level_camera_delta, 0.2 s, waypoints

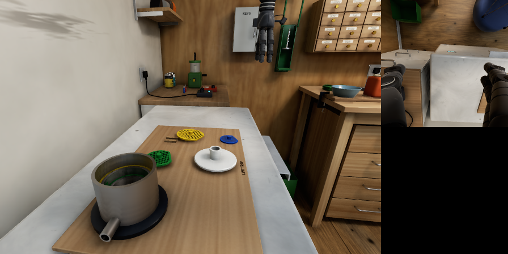R 317 31 911, 0 100 0, -14 0 -99, 152, tips 0 -92 177, 15 90 178, -15 90 178. Camera 287, -1 37 93, 100 1 0

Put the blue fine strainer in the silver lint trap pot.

R500500500
